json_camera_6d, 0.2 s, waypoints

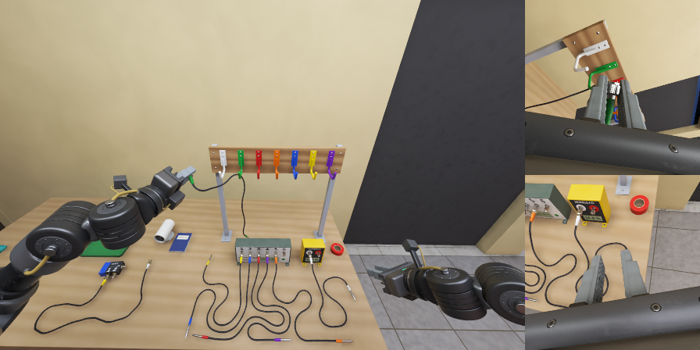R 346 294 592, -23 26 94, 94 -17 28, 22. L -203 -4 534, 30 -44 84, 55 -64 -53, 14. Base. Head 0 31. Camera 788, 0 -85 -52
{"right": {"position": [0.346, 0.294, 0.592], "rotation": [-0.233, -0.951, 0.201, 0.944, -0.173, 0.280], "gripper": 0.022}, "left": {"position": [-0.203, -0.004, 0.534], "rotation": [-0.778, -0.627, -0.052, 0.552, -0.640, -0.534], "gripper": 0.014}, "base": [0.000, 0.000, 0.000], "head": [-0.001, 0.549]}

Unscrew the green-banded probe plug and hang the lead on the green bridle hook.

{"right": {"position": [0.346, 0.294, 0.592], "rotation": [-0.235, -0.951, 0.200, 0.945, -0.175, 0.277], "gripper": 0.022}, "left": {"position": [-0.203, 0.095, 0.569], "rotation": [-0.864, -0.498, 0.071, 0.403, -0.769, -0.495], "gripper": 0.000}, "base": [0.000, 0.000, 0.001], "head": [-0.004, 0.551]}
